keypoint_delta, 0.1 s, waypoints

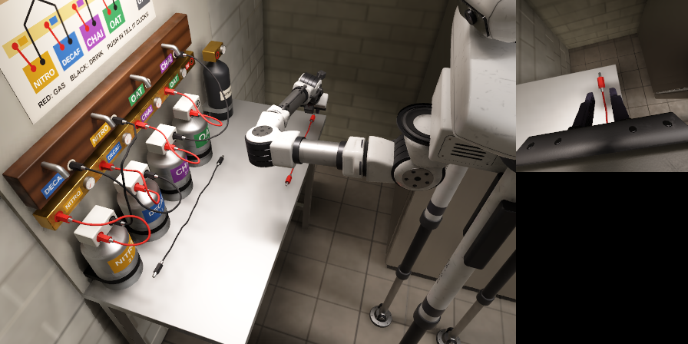R 172 901 1168, 15 84 52, 95 1 -30, 28. Base. Camera 987, -3 73 69, 100 4 0

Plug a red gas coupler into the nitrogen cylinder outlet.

R501515508505499500503500497 B500500500
